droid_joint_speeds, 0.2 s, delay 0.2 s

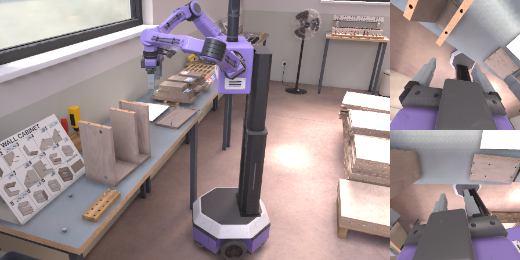R joints 141 -7 53 82 -5 -83 92, 445 83 1153, 0 0 -100, -16 -99 0, 42. L joints 144 58 49 109 82 108 -170, 460 280 1172, 0 -1 -100, 7 -100 1, 89. Torso joints 830. Base. Camera 297 1868 1663, -3 -91 -42, -100 2 1

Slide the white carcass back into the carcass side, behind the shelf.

[0.00, 0.00, 0.00, 0.00, 0.00, 0.00, 0.00, 0.55, 0.00, 0.00, 0.00, 0.00, 0.00, 0.00, 0.00, 0.05, 0.000, 0.000, 0.000, -0.39]
